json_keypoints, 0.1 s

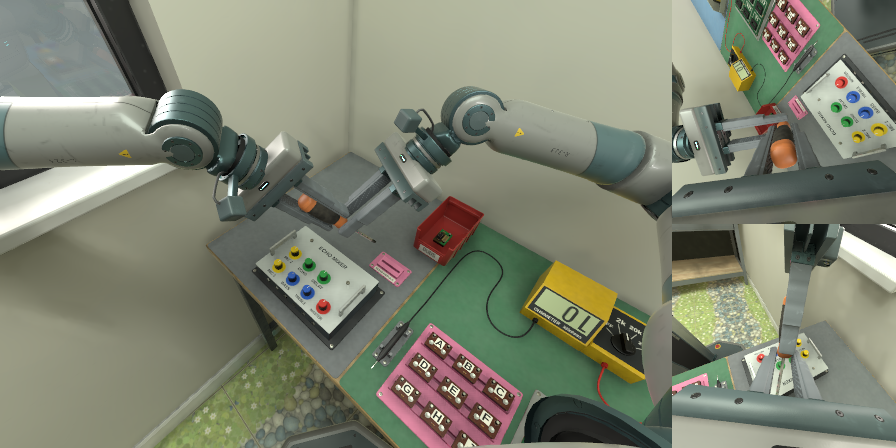R 474 -105 226, -2 71 -71, 100 3 0, 26. L 475 -85 245, 2 -67 -74, -2 74 -67, 29. Base. Head -12 49. Camera 132 -17 628, 64 -14 -75, -21 -98 0
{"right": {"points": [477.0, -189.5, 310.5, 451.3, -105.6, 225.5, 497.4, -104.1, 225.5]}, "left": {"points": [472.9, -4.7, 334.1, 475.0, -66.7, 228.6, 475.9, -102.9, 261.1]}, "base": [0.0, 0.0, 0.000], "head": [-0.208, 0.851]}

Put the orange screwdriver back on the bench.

{"right": {"points": [476.8, -190.0, 310.6, 464.4, -105.7, 225.6, 484.4, -105.0, 225.7]}, "left": {"points": [472.7, -4.3, 334.5, 474.3, -52.9, 216.8, 476.0, -115.9, 273.4]}, "base": [0.0, 0.1, 0.000], "head": [-0.206, 0.851]}
